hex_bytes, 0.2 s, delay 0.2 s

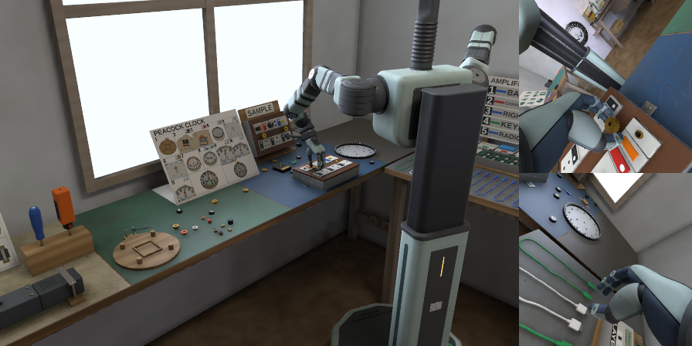R 761 686 1909, 0 100 1, -51 -1 86, 25, tips 13 21 104, 20 58 106, 5 58 105, -8 34 56. L 213 732 1735, 0 100 -1, -60 1 80, 32, tips 13 -17 104, 20 -62 105, 5 -62 105, -8 -34 55. Base. Camera 800, -1 40 92, 100 2 0

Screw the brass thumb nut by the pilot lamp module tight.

800800800800800800AFD8008008008008008008008008008008008007FF7F28007F97FF286999800800800800800800800800800800800800800800800
